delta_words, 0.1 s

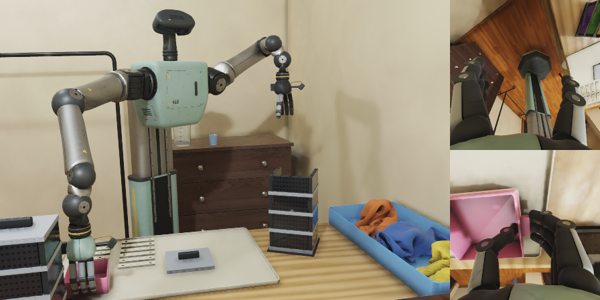R -411 562 1095, 1 100 -1, 23 -1 -97, 16, tips 0 -18 145, 23 16 147, 0 16 146, -23 16 147. L 253 162 1860, 0 100 0, -38 0 -93, 126, tips 0 76 145, 23 -74 147, 0 -74 147, -23 -74 147. Base. Camera 607, -1 17 99, 100 3 0

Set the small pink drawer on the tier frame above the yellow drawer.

R right 0 close 15t500509496i500496498m500497498r500495498 L right 0 B500500500
